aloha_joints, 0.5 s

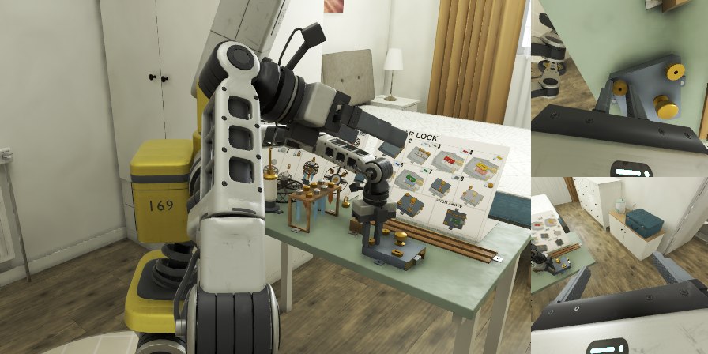R joints 42 87 45 140 -70 100 34, 251 -294 492, 90 13 -42, 24 -95 22, 110. L joints 75 50 -90 99 -102 80 152, 447 235 44, 0 0 -100, 98 22 0, 24. Torso joints 357. Base. Camera 65 -882 652, 7 94 -34, 100 -8 0
[1.300, 0.871, -1.565, 1.720, -1.775, 1.405, 2.654, 0.22, 0.730, 1.521, 0.790, 2.435, -1.217, 1.748, 0.587, 1.00, 0.357, 0.000, 0.000, 0.000]

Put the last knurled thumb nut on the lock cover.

[1.309, 0.874, -1.580, 1.724, -1.775, 1.391, 2.119, 0.13, 0.729, 1.522, 0.789, 2.435, -1.218, 1.746, 0.587, 1.00, 0.357, 0.000, 0.000, 0.000]
